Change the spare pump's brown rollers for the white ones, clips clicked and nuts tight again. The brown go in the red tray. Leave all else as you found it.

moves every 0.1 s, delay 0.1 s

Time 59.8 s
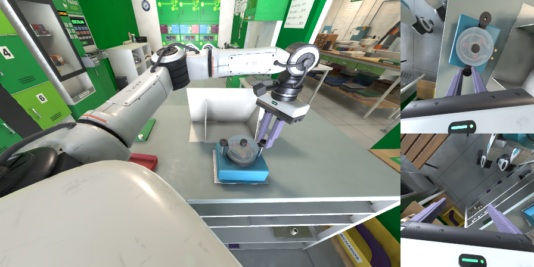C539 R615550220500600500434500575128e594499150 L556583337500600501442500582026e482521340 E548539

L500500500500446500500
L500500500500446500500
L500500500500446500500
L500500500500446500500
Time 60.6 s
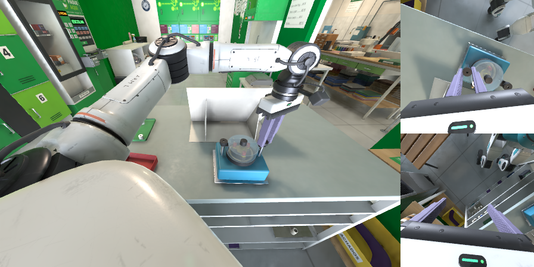C539 R615549220500600500434500575128e593498150 L556582337500600500423500436026e482516339 E548539

L500500500500446500500
L499500500500446500500e499491497
L499500500500446500500
L499500500500446500500
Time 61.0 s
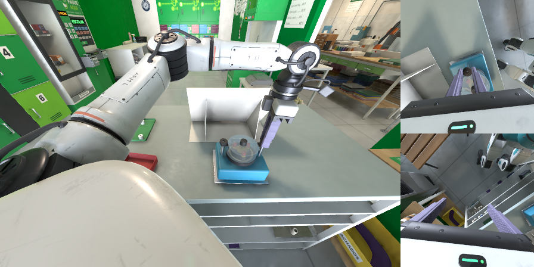C539 R615549220500600500434500575128e593498150 L556582337500600500495500400026e481513338 E548539

L499500499500446500500
L500500499500446500500
L500500499500446500500
L499500499500446500500e500490496
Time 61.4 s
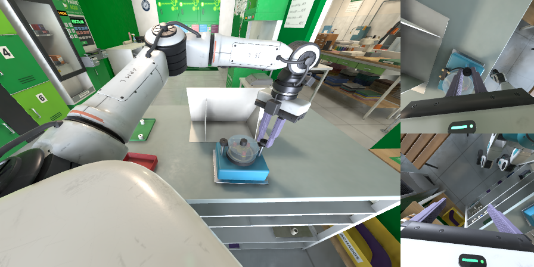C539 R615549220500600500434500575128e593498150 L556582337500600500570500429026e481511337 E548539

L499500499500446500500
L500500499500446500500
L500500499500446500500
L500500499500446500500
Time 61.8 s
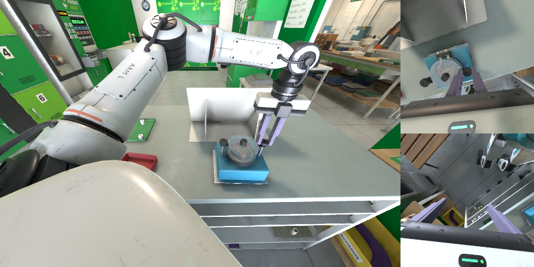C539 R615549220500600500434500575128e593498150 L556582337500600500600500503026e482507335 E548539

L500500499500446500500e501489494
L500500499500446500500
L500500499500446500500
L500500499500451500510
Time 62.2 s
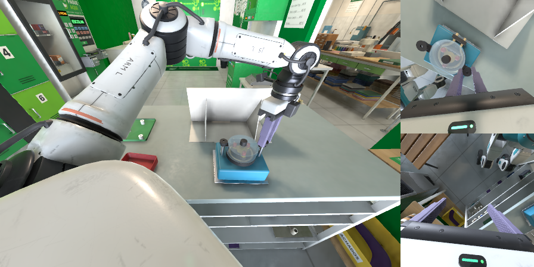C539 R615549220500600500434500575128e594498150 L556582337500600500565500576026e482503332 E548539

L500500499500472500500
L500500499500498500500
L500500500500525500500
L500500501500545500500
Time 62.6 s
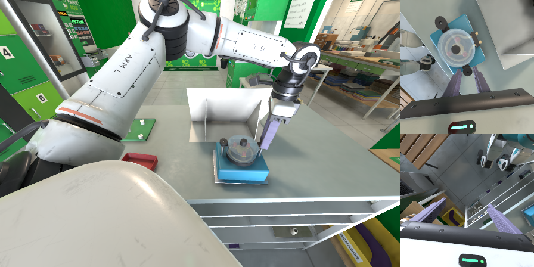C539 R615549220500600500434500575128e593498150 L556582336500600500543500590036e482503332 E548539

L500500501500553500500
L500500501500554500500e499507504
L500500500500554500500
L500500500500554500500
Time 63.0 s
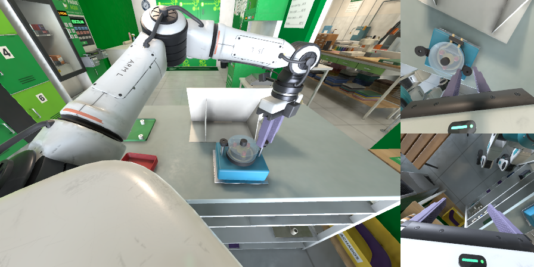C539 R615549220500600500434500575128e593498150 L556582337500600500595500532036e482506335 E548539

L500500500500554500500
L500500501500554500500
L501500500500554500500
L500500500500554500500e498506503
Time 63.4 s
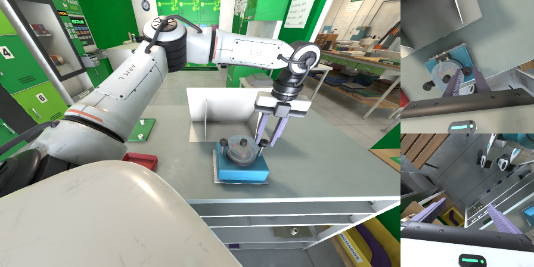C539 R615549220500600500434500575128e593498150 L556582337500600500588500452036e482511337 E548539

L500500500500554500500
L500500500500554500500
L500500500500553500500
L500501500500553500500e499505502
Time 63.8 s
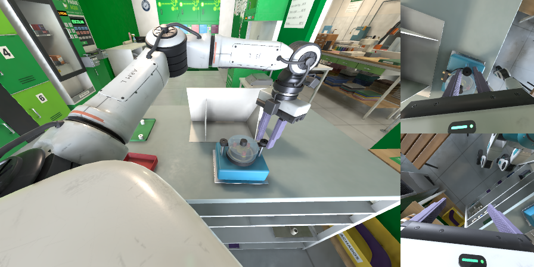C539 R615549220500600500434500575128e593498150 L556582337500600500524500403036e481514338 E548539

L500500500500554500500
L500500499500554500500
L500500500500554500500
L500500500500554500500
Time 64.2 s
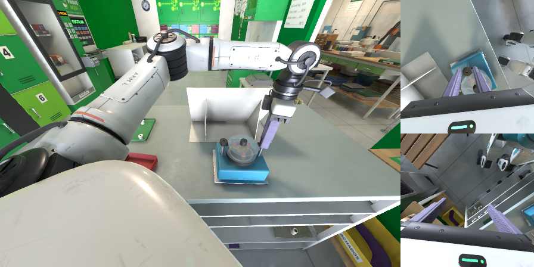C539 R615549220500600500434500575128e593498150 L556582337500600501446501416036e481516339 E548539

L500500500500554501500e500504501
L500500500500554501500
L500500500500554500500
L500501500500554500500
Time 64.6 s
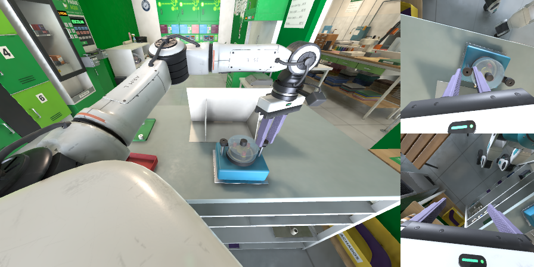C539 R615549220500600500434500575128e593498150 L556582337500600500401500483036e481519340 E548539

L500500500500554500500e501504501
L500500500500554500500
L500500500500554500500
L500500500500554501500
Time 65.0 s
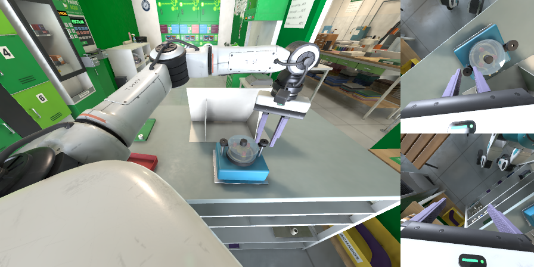C539 R615549220500600500434500575128e593498150 L556582337501600500421500561036e481521340 E548539

L500500500500554501500e501500499
L500500500500550500500
L500500500500531500500
L500500500
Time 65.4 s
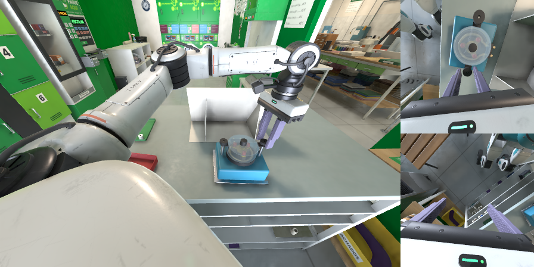C539 R615549220500600500434500575128e593498150 L556582337500600500484500599036e482522340 E548539

hold
hold
L500500500500497500481
L500500500500491500500
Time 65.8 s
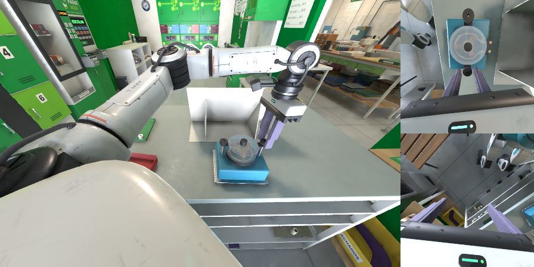C539 R615549220500600500434500575128e593498150 L556582337500600500487500599036e482522340 E548539

L500500500500473500500
L500500500500456500500
L500500500500448500500
L500500500500446500500
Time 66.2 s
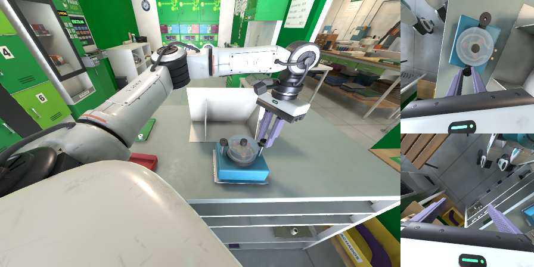C539 R615549220500600500434500575128e593498150 L556582337500600500442500582025e482521340 E548539

L500500500500446500500e499494499
L500500500500446500490
L500500500500446500500
L500500500500446500500
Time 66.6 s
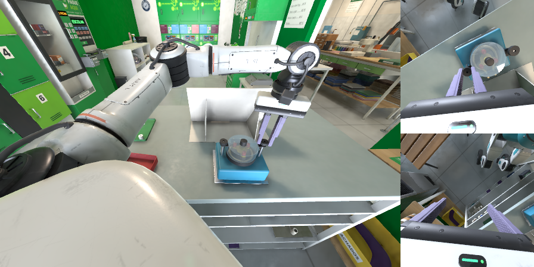C539 R615549220500600500434500575128e593498150 L556582337500600500401500513025e481519340 E548539

L500500500500446500500e499493498
L500500500500446500500
L500500500500446500500
L500500500500446500500
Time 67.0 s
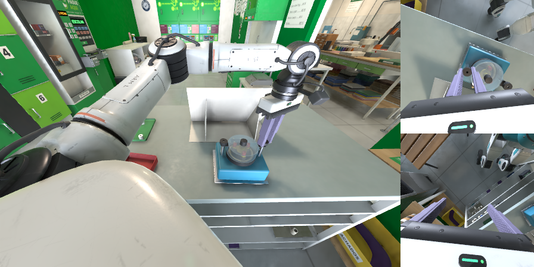C539 R615549220500600500434500575128e593498150 L556582337500600500423500436025e481517339 E548539

L500500500500446500500
L499500500500446500500e500491497
L499500500500446500500
L499500500500446500500
